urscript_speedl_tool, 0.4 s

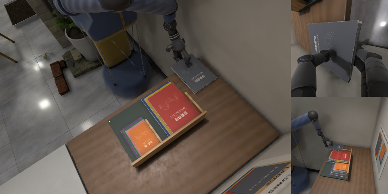R 154 975 688, 35 77 -53, -42 63 65, 35, tips 0 -27 175, 15 30 176, -15 31 176. Base. Camera 992, -9 90 43, 99 10 0

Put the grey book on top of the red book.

speedl(in_tool([0.000, 0.000, -0.006, 0.06, 0.00, 0.00]), a=5)
rq_move(255)
set_thumb([0.000, 0.000, 0.000])
set_index([0.000, 0.003, 0.001])
set_middle([0.000, 0.000, 0.000])
set_base([0.000, 0.000, 0.000])
